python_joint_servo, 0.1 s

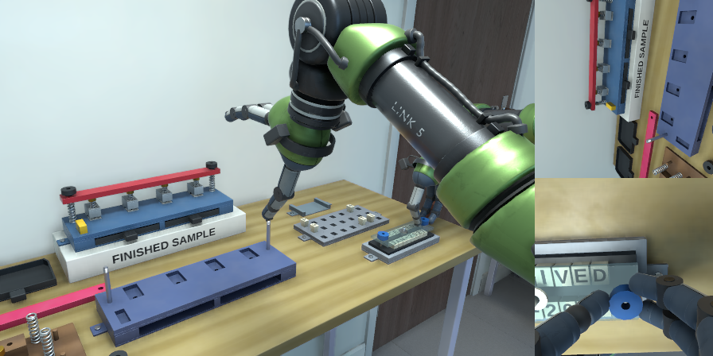R joints 16 23 57 38 -94 69, 572 -289 54, 0 0 -100, 5 -100 0, 16, tips 0 -18 145, 12 12 146, -12 17 147. L joints 0 -9 131 0 -105 0, 520 220 290, 83 0 -55, -55 0 -83, 126, tips 0 75 145, 12 -74 147, -12 -74 147. Torso joints 842. Base. Camera 42 534 471, 77 -54 -34, -57 -82 2
right.servo_j([0.275, 0.406, 0.990, 0.659, -1.644, 1.206])
right.gripper.move(0.016)
right.move_thumb(0.000, -0.018, 0.145)
right.move_index(0.012, 0.012, 0.146)
right.move_middle(-0.012, 0.017, 0.147)
left.servo_j([-0.003, -0.163, 2.278, -0.003, -1.824, 0.000])
left.gripper.move(0.126)
left.move_thumb(0.000, 0.075, 0.145)
left.move_index(0.012, -0.074, 0.147)
left.move_middle(-0.012, -0.074, 0.147)
torso.move(0.842)
base.move(0.000, 0.000, 0.000)

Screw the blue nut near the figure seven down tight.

right.servo_j([0.276, 0.402, 0.991, 0.659, -1.646, 1.204])
right.gripper.move(0.022)
right.move_thumb(0.000, -0.023, 0.145)
right.move_index(0.012, 0.019, 0.146)
right.move_middle(-0.012, 0.024, 0.147)
left.servo_j([-0.003, -0.163, 2.279, -0.004, -1.824, 0.001])
